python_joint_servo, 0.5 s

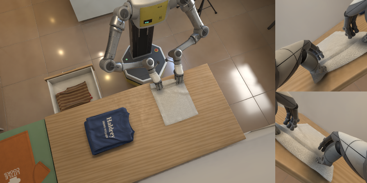R joints 49 44 -97 115 -18 -73 111, 564 -85 837, 36 9 -93, 93 9 37, 29, tips 15 28 134, 25 73 135, 7 73 135, -12 73 132. L joints 24 35 -66 113 -22 -68 81, 563 77 837, 36 -8 -93, -93 9 -36, 30, tips 15 -27 135, 25 -73 135, 6 -73 135, -11 -74 131. Torso joints 773. Base. Camera 1081 -469 2459, -31 11 -94, 33 94 0
right.servo_j([0.849, 0.776, -1.687, 2.005, -0.310, -1.280, 1.929])
right.gripper.move(0.029)
right.move_thumb(0.015, 0.028, 0.134)
right.move_index(0.025, 0.073, 0.135)
right.move_middle(0.007, 0.073, 0.135)
right.move_ring(-0.012, 0.073, 0.132)
left.servo_j([0.418, 0.604, -1.160, 1.975, -0.377, -1.195, 1.410])
left.gripper.move(0.030)
left.move_thumb(0.015, -0.027, 0.135)
left.move_index(0.025, -0.073, 0.135)
left.move_middle(0.006, -0.073, 0.135)
left.move_ring(-0.011, -0.074, 0.131)
torso.move(0.773)
base.move(0.000, 0.000, 0.000)

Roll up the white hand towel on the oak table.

right.servo_j([0.847, 0.770, -1.685, 1.972, -0.350, -1.268, 1.944])
left.servo_j([0.414, 0.598, -1.154, 1.942, -0.423, -1.160, 1.429])
